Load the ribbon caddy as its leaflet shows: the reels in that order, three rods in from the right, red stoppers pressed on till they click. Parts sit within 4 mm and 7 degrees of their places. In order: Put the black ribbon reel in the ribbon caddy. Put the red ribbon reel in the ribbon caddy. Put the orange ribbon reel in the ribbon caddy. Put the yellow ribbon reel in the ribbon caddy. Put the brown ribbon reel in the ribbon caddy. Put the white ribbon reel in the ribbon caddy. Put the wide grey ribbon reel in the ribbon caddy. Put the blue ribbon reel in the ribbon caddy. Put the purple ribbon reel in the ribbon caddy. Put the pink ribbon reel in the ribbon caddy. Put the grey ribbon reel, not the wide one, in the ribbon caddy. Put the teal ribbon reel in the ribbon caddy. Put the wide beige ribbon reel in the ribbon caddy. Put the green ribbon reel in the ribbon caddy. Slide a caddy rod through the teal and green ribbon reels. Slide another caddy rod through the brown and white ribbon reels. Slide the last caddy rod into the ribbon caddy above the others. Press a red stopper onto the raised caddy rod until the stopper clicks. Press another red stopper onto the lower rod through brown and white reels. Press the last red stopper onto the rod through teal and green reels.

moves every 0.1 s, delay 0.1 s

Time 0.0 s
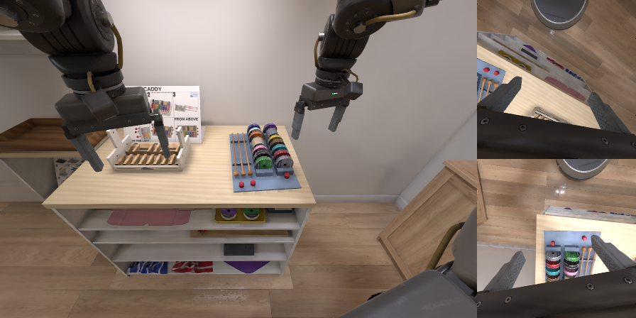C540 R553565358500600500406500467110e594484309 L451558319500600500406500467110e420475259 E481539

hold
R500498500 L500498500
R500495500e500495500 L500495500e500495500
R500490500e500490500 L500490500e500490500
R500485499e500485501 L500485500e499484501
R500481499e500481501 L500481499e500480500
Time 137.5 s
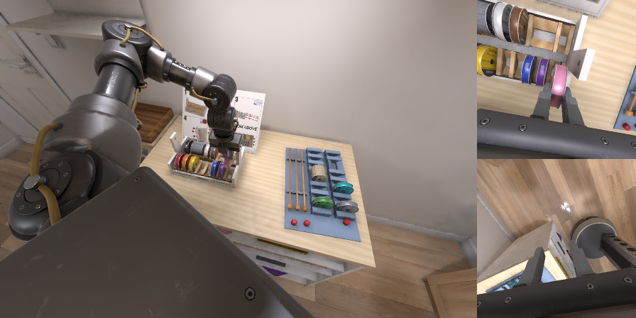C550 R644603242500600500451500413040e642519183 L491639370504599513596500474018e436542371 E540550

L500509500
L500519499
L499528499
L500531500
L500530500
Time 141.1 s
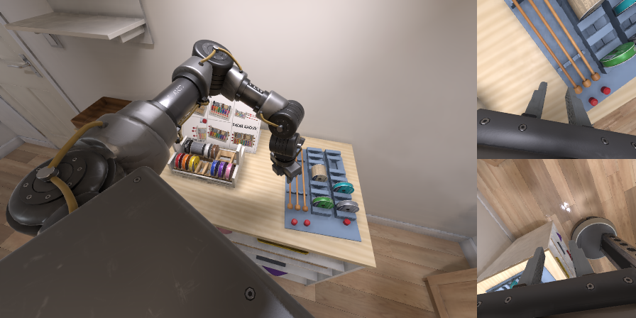C550 R644603242500600500451500413040e642519183 L550648349523597508547496412032e483552369 E540550

L556503479502520497500e543503481
L557504479502520497500e542504479
Re500500500 L557503479502519496500e541506476
L557503479502519497500e540507473
L557503479501519497500e540507470
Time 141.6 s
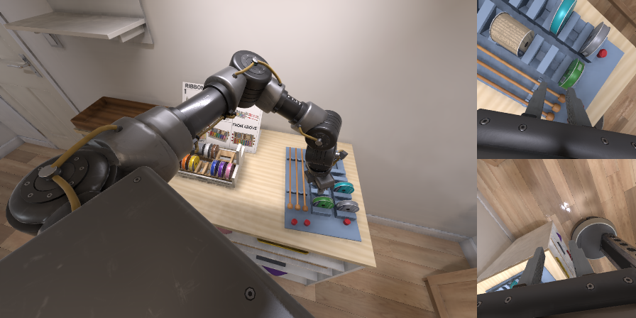C550 R644602242500600500451500413040e642519183 L582649337530595501511498401032e510555355 E540550

L555504479501519497500e540507467
L551503481502518497500
L540502485502514497500
L528501490501510498500
L514500496
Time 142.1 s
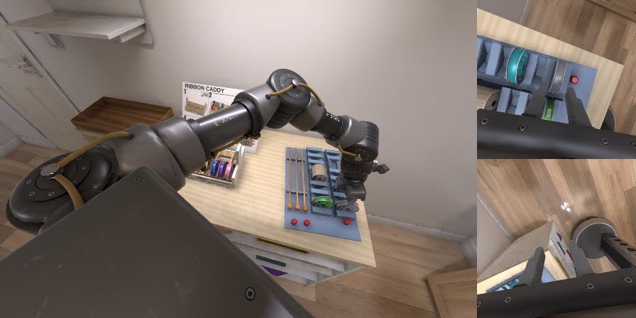C550 R644602242500600500451500413040e641518183 L604651329533594495485500401032e524558342 E540550

L505500499
L500500500500500499500
hold
hold
L500508501
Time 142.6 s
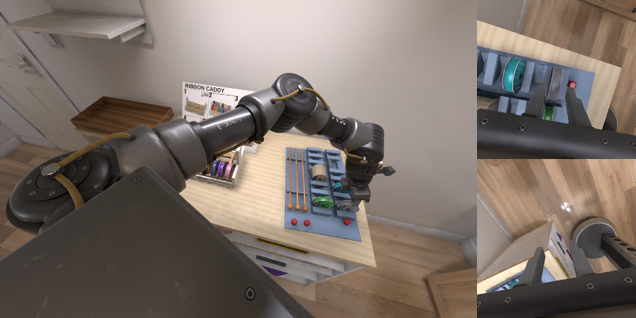C550 R644602242500600500451500413040e642518183 L606651328534594494482500402032e527558339 E540550

L500517501
L500523501
L500523501
L499519500
L499512500
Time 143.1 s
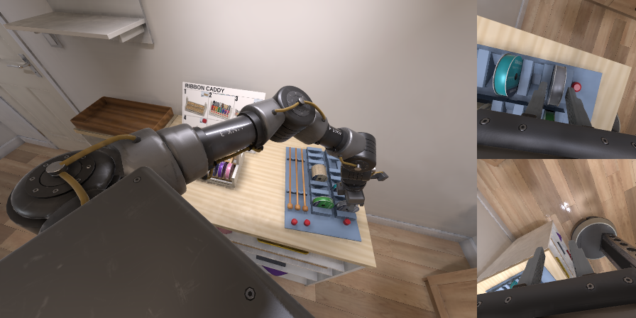C550 R644602242500600500451500413040e642518183 L606660328534594494482500402032e528564337 E540550

L500505500
L500501500
hold
L500500500500500500478
L500500500
hold
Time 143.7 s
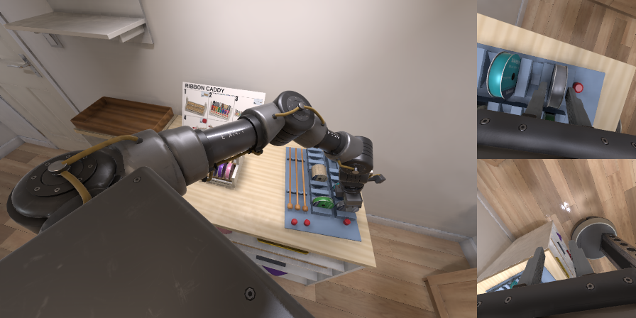C550 R644602242500600500451500413040e642519183 L607662328534594494482500402027e528567336 E540550

hold
L499498500
L499488500
L500477501
L500467501
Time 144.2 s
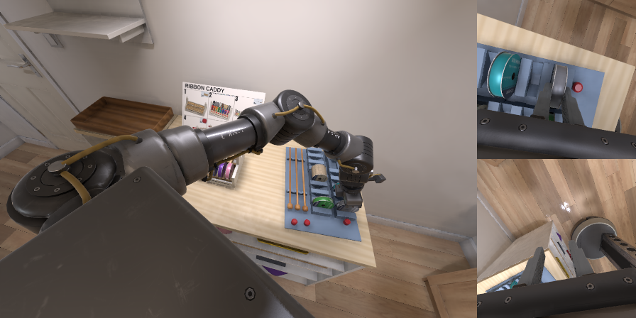C550 R644602242500600500451500413040e642518183 L606661328534594494482500402018e528566337 E540550

L497462501
L490455505
L482451511
L472453518
L464460522
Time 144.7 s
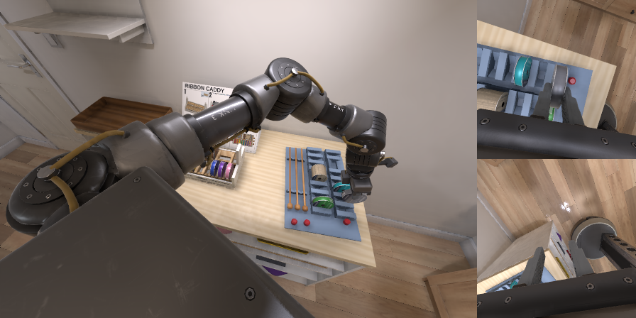C550 R644602242500600500451500413040e642519183 L603640331534594494482501402018e522550344 E540550

L458466526
L454472528e455474529
L452478529e452477527
L451482530
L451484530499498501500
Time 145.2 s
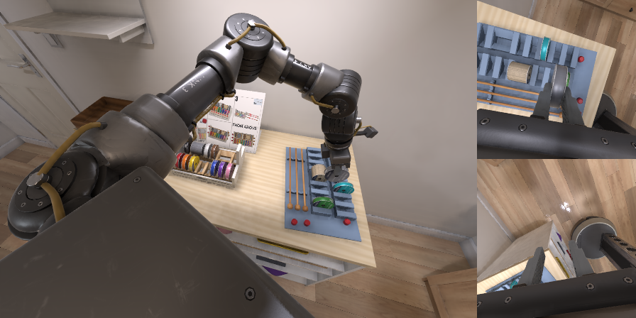C550 R644603242500600500451500413040e642519183 L580623345534594494482500402018e497535361 E540550

L450484530499495502500
L450484530498489504500
L451484530497484505500
L452484530496481506500
L451484530496480507500
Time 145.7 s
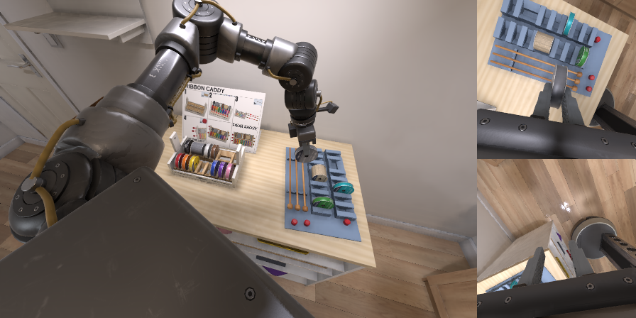C550 R644603242500600500451500413040e642519183 L558616358532595496496497400018e478530367 E540550

L451484530496480507500e463487502
L450485530496480506500e463487500
L450485530496480506500
L451485530496481506500
L453487529497481506500
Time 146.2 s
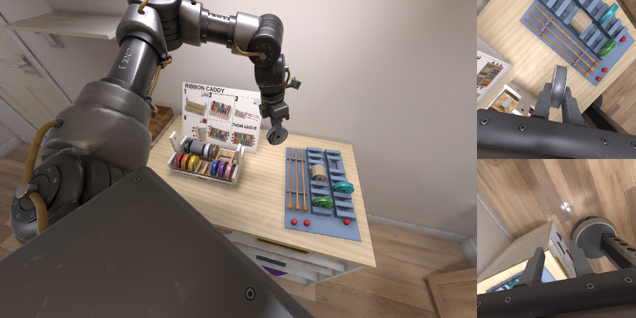C550 R644602242500600500451500413040e642519183 L531607375522598499534491406018e454524368 E540550

L456490527497480506500
L460496524497480507500
L463502522496480507500
L467510519496480506500
L472516516497481506500
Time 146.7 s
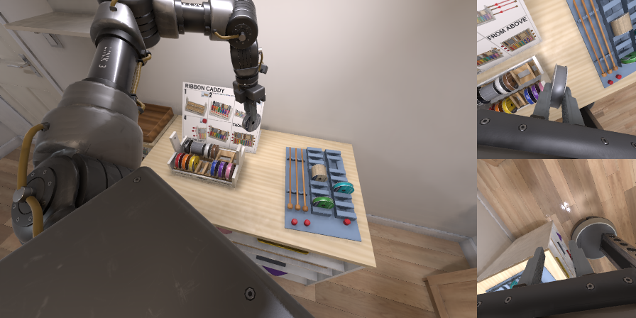C550 R644602242500600500451500413040e642519183 L510604388512599498564491424018e444525368 E540550

L476523514497481506500e499509503
L480529511497481506500
L485537508497480506500
L489543505497481506500
L494546503497481505500
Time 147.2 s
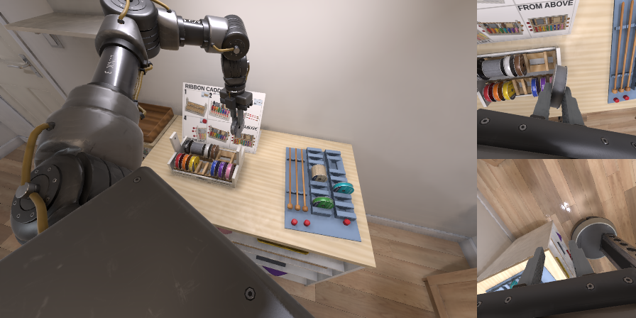C550 R644603242500600500451500413040e642519183 L500617393504600495585494448018e445531370 E540550

L497547501497482505500
L498540499498486504500
L500529499499491502500
L500515499499495501500
hold
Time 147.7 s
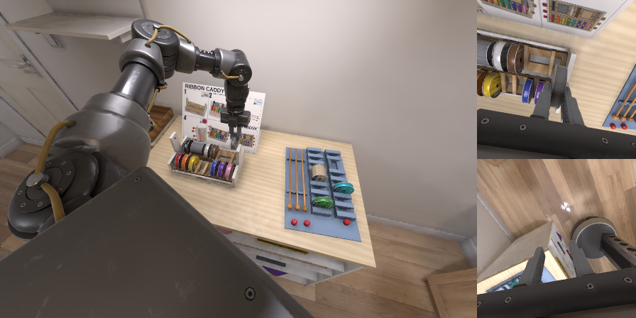C550 R644603242500600500451500413040e642519182 L498638394498600491596500473018e451543372 E540550

hold
hold
hold
L500509500
L500519500
L499528500
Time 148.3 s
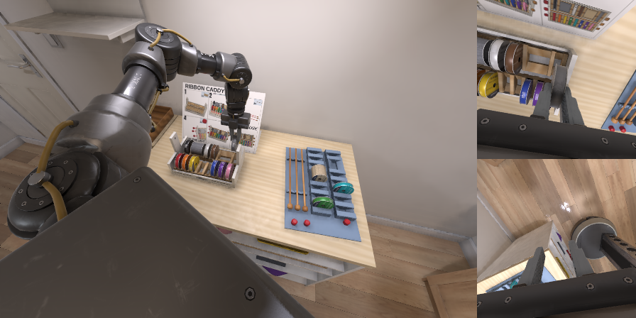C550 R644603242500600500451500413040e642519183 L498641394497599490597500474018e452547373 E540550

L500531500501500500500
L500530500e507514500
L500526499
L500521500
L500518500
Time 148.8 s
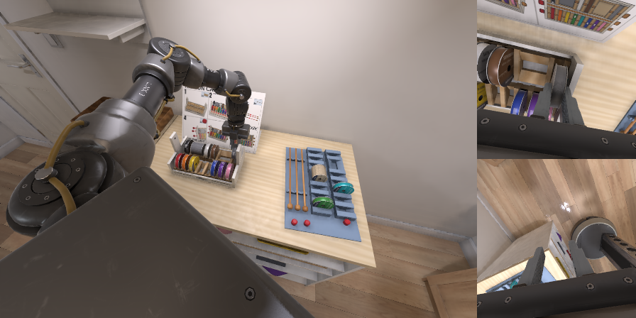C550 R644603242500600500451500413040e642519183 L498654393497599490597500474018e455553373 E540550

L500514500
L500510500
L500504500
hold
hold
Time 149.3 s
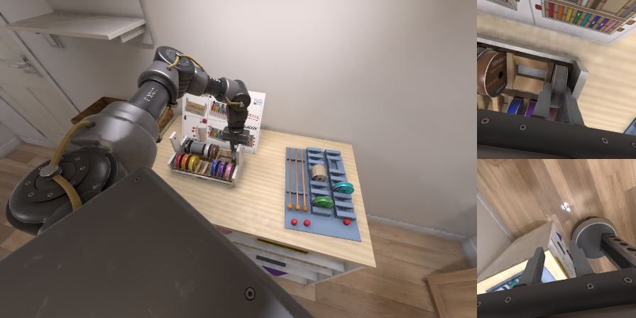C550 R644603242500600500451500413040e642519183 L498661394497600491597500474018e456557373 E540550

hold
hold
L500500500500500500514
L500500500500500500505
hold
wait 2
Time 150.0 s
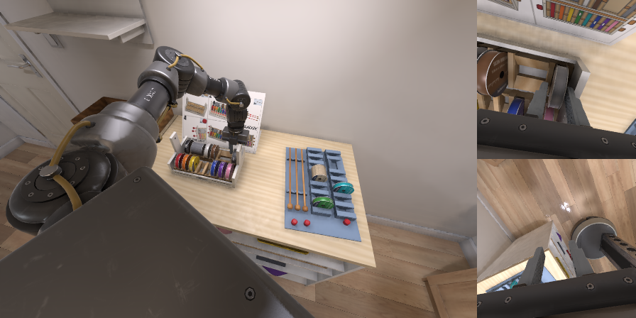C550 R644603242500600500451500413040e642519183 L498661394497600491597500474023e457557373 E540550

hold
L500498500
L499489499
L500480499500501500500
L502475500501504498500
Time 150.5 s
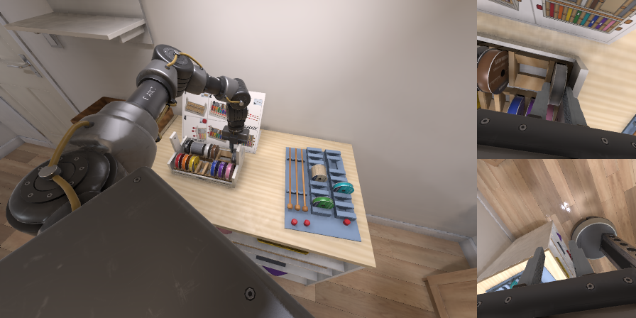C550 R644603242500600500451500413040e642519183 L498657393497600491596500474023e455554373 E540550

L505476499502508497509
L511479497503512495500
L519482494504516493500
L530486490504517492500
L538491486505517493500
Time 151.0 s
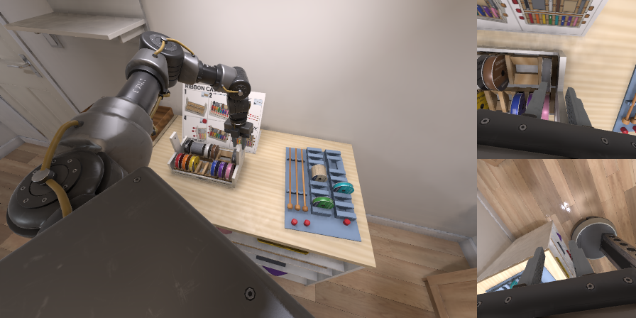C550 R644603242500600500451500413040e642519183 L505647391505600496588493453032e452548373 E540550

L547495482505517493500
L552498480504516493500e529497499
L554501479504515493500e533499498
L554502479504515493500e534502497
L553504478504516493500e533508496
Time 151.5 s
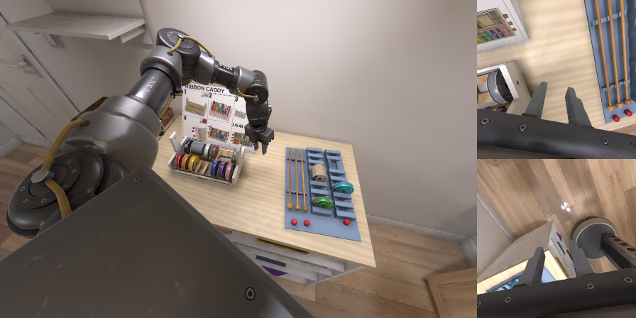C550 R644603242500600500451500413040e642519183 L531646381517599501571489430032e466548372 E540550

L552503479505517492500e531508495
L551504479505517492500e531507494
L551503480505517492500
L551503480504518492500
L551504480504518492500
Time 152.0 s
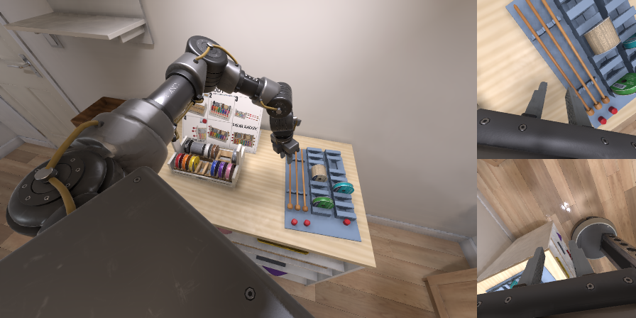C550 R644603242500600500451500413040e642519183 L557648371530596501544487411032e482551369 E540550

L552504479505517492500
L551503479505517492500
L551503478505517492500
L551503479505517492500
L551503479505517492500
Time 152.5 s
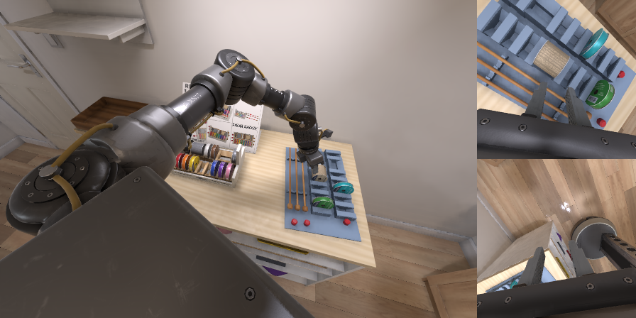C550 R644603242500600500451500413040e642519183 L581650361541591498517491402032e496555363 E540550

L550503479505518492500
L549503479505517492500
L545503481504515493500
L536502485503512494500
L524501490502509496500
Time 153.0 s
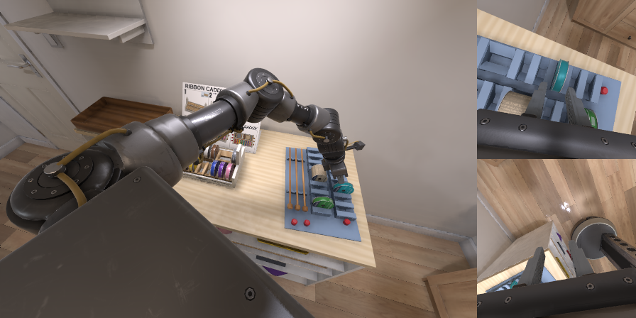C550 R644603242500600500451500413040e642519183 L605651351551586492487498401032e513562352 E540550

L512501495
L504500499501501499500
hold
L499499500
hold
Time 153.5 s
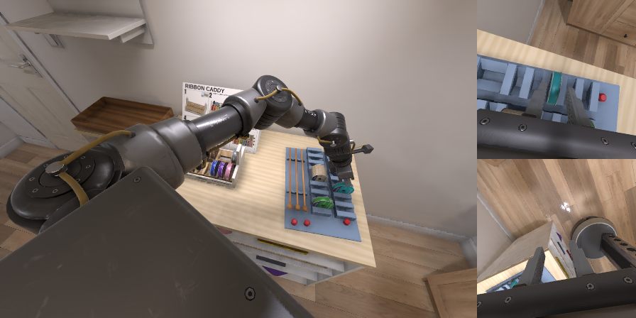C550 R644603242500600500451500413040e642519183 L610652349552585490482500402032e518564348 E540550

L500504500
L499513500
L499521500
L500523500
L500521500
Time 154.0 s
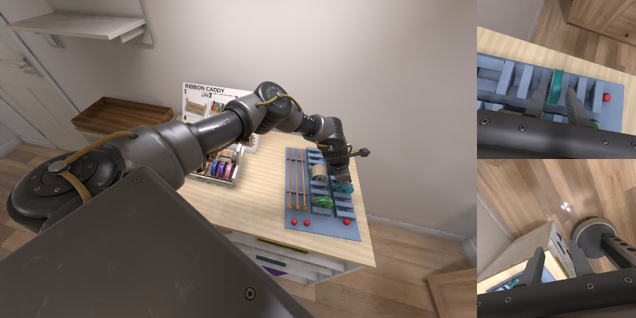C550 R644603242500600500451500413040e642519183 L610657349552585490482500402032e518567347 E540550

L499515500
L499508500
L500503500
hold
L500500500
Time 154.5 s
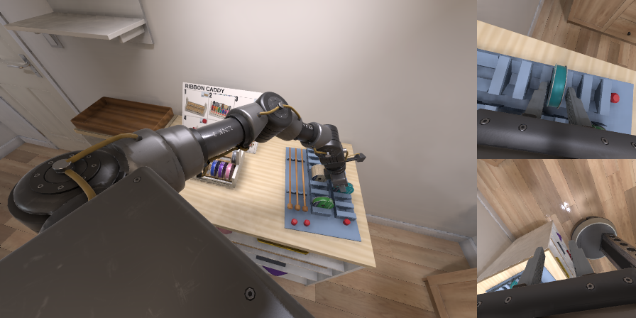C550 R644603242500600500451500413040e642519183 L610663349552585490482500402032e519572345 E540550

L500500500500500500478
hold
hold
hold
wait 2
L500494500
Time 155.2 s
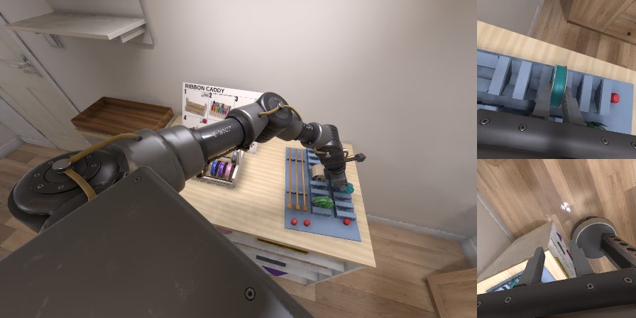C550 R644603242500600500451500413040e642519183 L610663349552585490482500402018e519572345 E540550

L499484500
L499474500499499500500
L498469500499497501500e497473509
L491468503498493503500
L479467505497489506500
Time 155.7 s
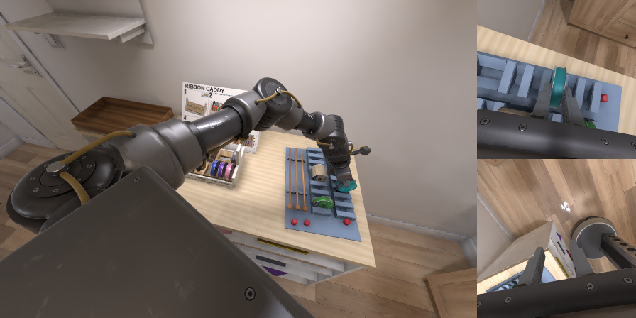C550 R644602242500600500451500413040e642519183 L608651349551585492487499401018e517562349 E540550

L465469508496486507500
L454472510496486506500
L447477511496487505500
L445481512496489505500
L444484512496489505504
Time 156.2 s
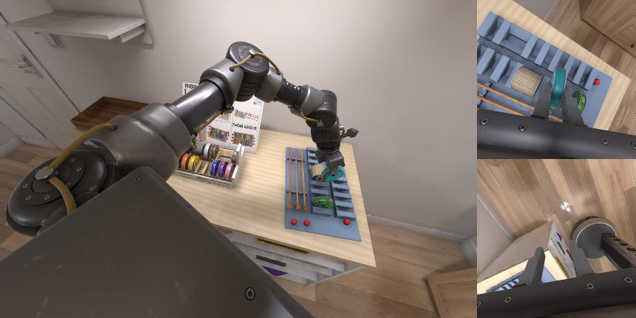C550 R644602242500600500451500413040e642519183 L589638354545589497508493401018e504550359 E540550

L444486512496489506500e457480518
L443487511496489506500
L443487512496488506500
L443487512496487506500
L442487512496487507500
